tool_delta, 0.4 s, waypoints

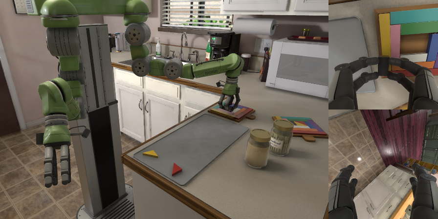R -287 427 490, 15 79 -60, 33 -61 -72, 126, tips 18 -74 147, 18 74 147, -18 74 147, -18 -74 147. L 346 502 1131, 0 100 -1, 77 0 64, 19, tips 18 18 130, 18 -17 131, -18 -17 131, -18 17 131. Base. Camera 1517, 0 41 91, 100 0 0

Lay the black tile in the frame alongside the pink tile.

R500500500500500500500i500500500m500500500r500500500 L540553513500500486485t500494497i500512494m500512494r500487493 B500500500
